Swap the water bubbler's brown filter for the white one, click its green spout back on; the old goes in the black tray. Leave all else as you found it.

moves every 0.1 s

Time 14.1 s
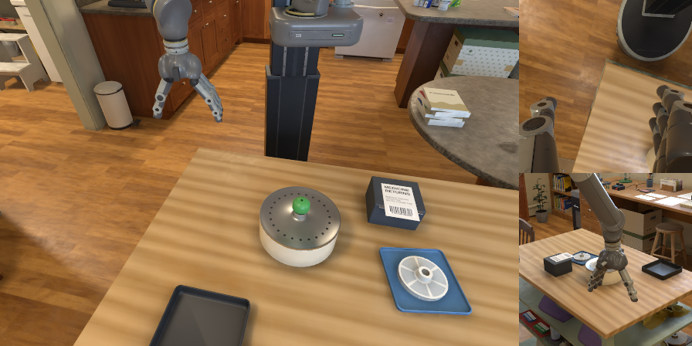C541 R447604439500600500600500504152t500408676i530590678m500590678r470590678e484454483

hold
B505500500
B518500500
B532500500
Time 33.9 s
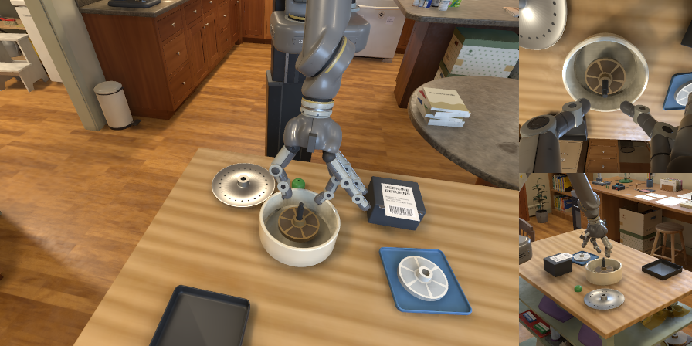C541 R524609359494596474598500478048t500463676i530625657m500535678r470623659e532459430

R499516501t500505500m500495500
R500524501t500505500m500495500
R500529500t500503499m500495499r500502498
R500529500t500510497i500497503m500484495r500499500
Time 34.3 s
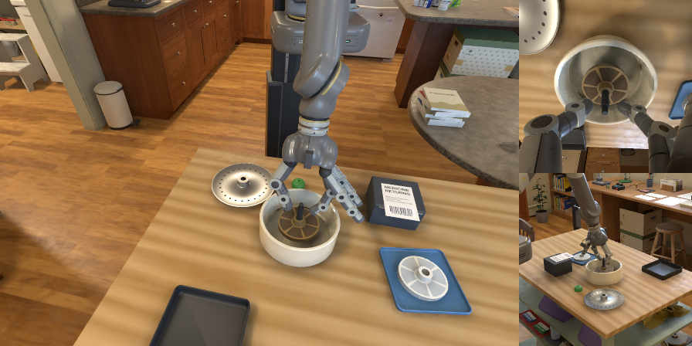C541 R523621359494597475598500478036t500468675i530625657m500528678r470622660e532465424

R500525500t500503500i500499500m500495499r500502498
R500518500500500500500t500508498i500497502m500490497r500500499
R500511501t500496502i500502498m500508503r500505496
R500505501
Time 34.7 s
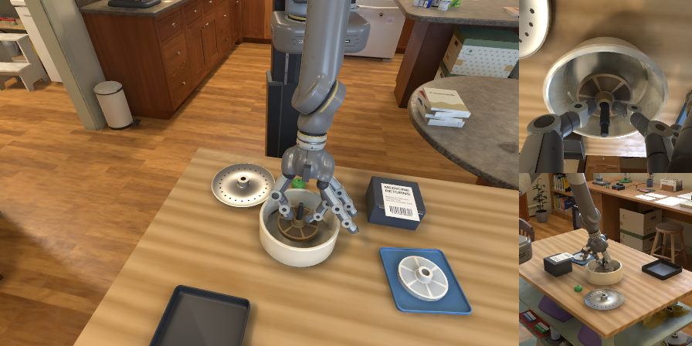C541 R523628360494597475598500478027t500472675i530623658m500523677r470619662e533471419

Rm500510503r500505496
Rm500504501r500505496
Rt500499500m500501500r500503497
Rt500505500m500495500
R499500500m500494500
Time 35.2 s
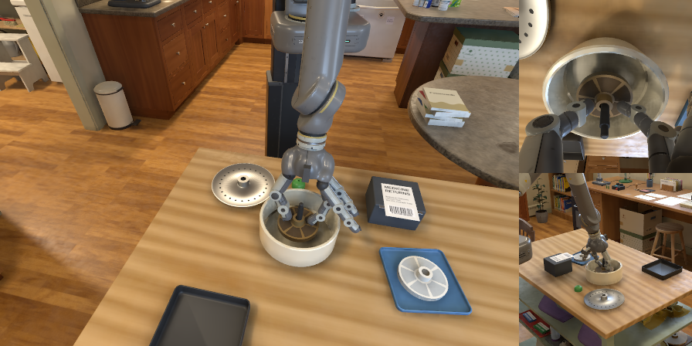C541 R523628360494597475598500478036t500469676i530625657m500529678r470623659e533472419

R499501500t500505500
Rt500505500m500494500
Rt500502500m500498500
Rt500506498i500498502m500490497r500502498
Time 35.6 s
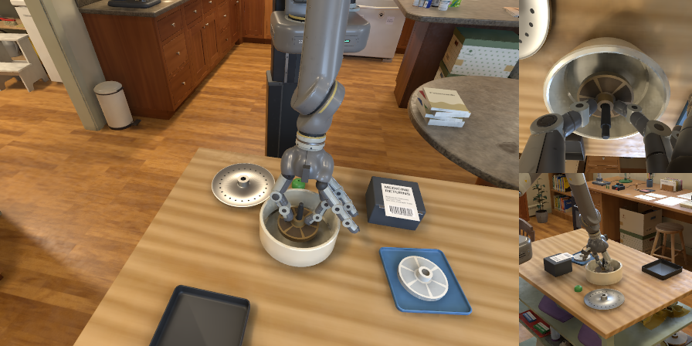C541 R523628360494597475598500478025t500474676i530625657m500523679r470622660e533472419

Rt500515494i500493506m500477490r500499501
Rt500523490i500493506m500466483r500495504
R500499500t500521492i500492506m500470486r500492506
R500490500t500514495i500492506m500479491r500491507
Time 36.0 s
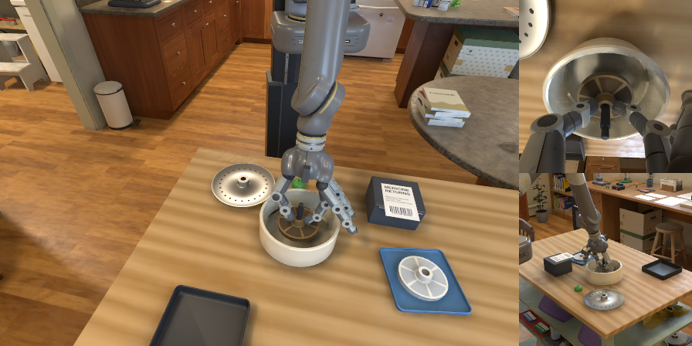C541 R523628360494597475598500478021t500476675i530617663m500520677r470616664e533472419

R499480500t500510497i500492506m500485495r500492506
R499470500i500492505m500485494r500492505
R500464500i500492505m500484494r500496502
R500458499t500511496i500492505m500482493r500499501
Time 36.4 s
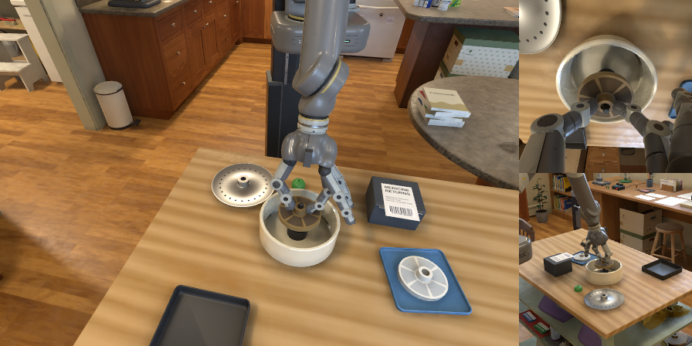C541 R523616359494596474598500478022t500476675i530607670m500521678r470606671e531463426

R499456499t500514495i500492505m500478491r500496502
R494462493t500516494i500493504m500475489
R488473485t500519493m500471487r500497502e491492510
R478493473t500521491m500468484r500496502e486509494
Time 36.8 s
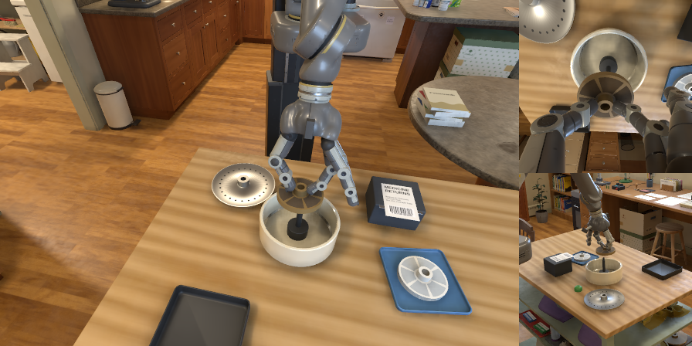C541 R520600356494596474598500478021t500476675i530599675m500521677r470603673e529455434

R472510464t500520492i500498501m500469486e480523480
R469519461t500521491i500498501m500468485r500498501e478530475
R467520461t500518493i500498501m500472487r500498501e478533475
R468520461t500521491m500468484
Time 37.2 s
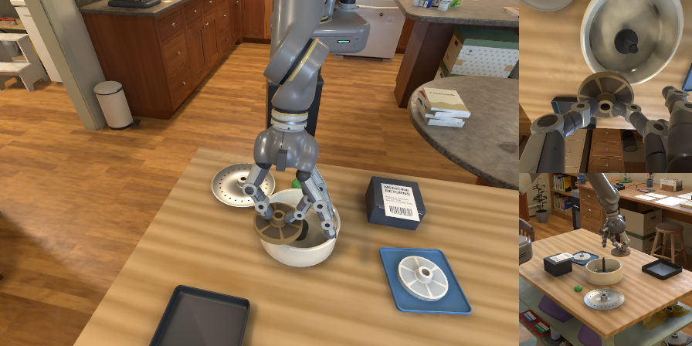C541 R507606340494597476598500478021t500477675i530597676m500521677r470600674e519467424

R468521461t500523490m500465482
R468522461
R468521461r500499500
R468520460
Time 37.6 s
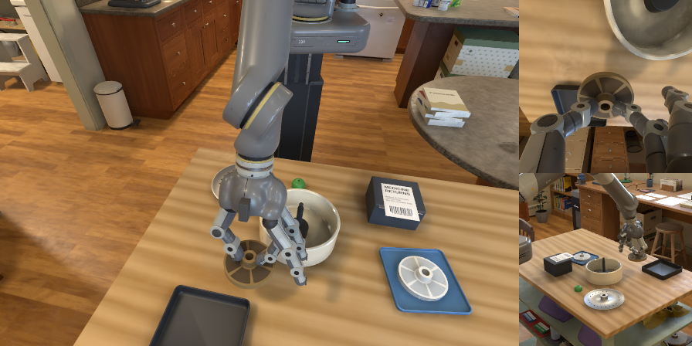C541 R494615325495597476598500478020t500477675i530597676m500521677r470599675e510486415

R469520461
R472519466r500497501
R475516470
R480513474
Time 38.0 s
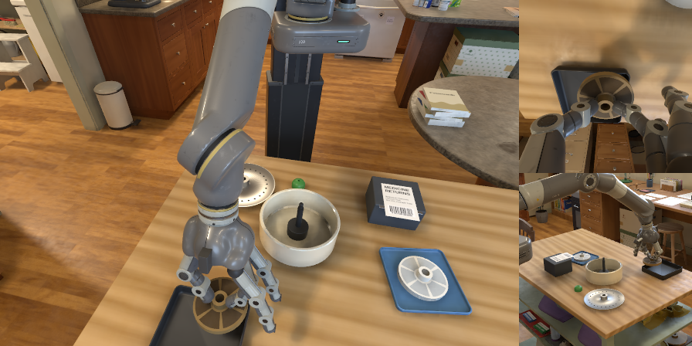C541 R481623309495597476598500478020t500477675i530597676m500521677r470596676e505510409

R485510480t500520492i500499500m500468485
R491506487t500523490m500465482
R496502495t500521491i500499500m500467484r500499500
Rt500516494i500497501m500475489r500497501
